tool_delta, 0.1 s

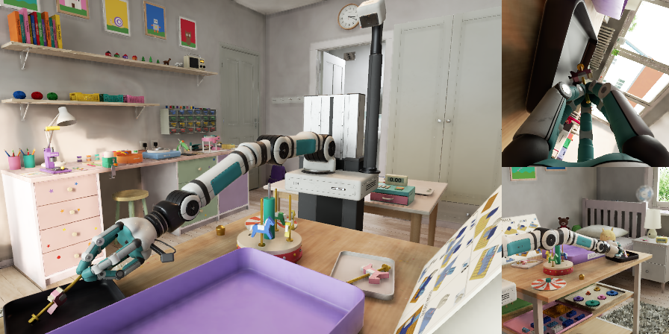R -323 296 575, -59 31 -74, -61 -77 17, 4, tips 0 -10 147, 11 -4 148, 8 9 147, -4 8 149, -8 -2 147. Base. Camera 362, 0 16 99, 100 1 0

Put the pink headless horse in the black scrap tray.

R501501500500500500502t500500500i500500499m500500500r499501499l499499500
